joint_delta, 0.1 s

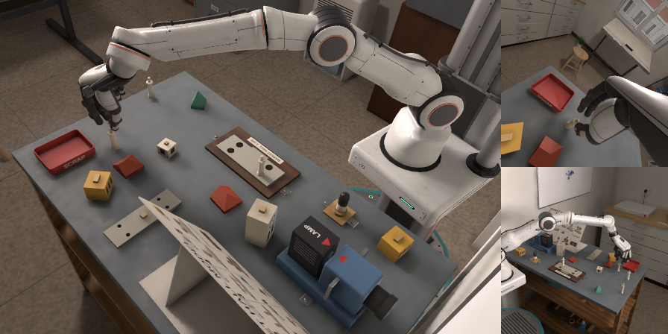R joints 31 54 46 -49 67 38, 729 -492 104, -1 1 -100, 24 -97 -2, 25, tips 21 43 176, 34 90 178, 9 90 178, -14 57 94, -30 55 85. Torso joints 429. Camera 964 373 849, -44 -52 -73, -80 60 6

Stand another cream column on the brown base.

R499497509499485516501t500500500i500500500m500500500r500500500l500500500
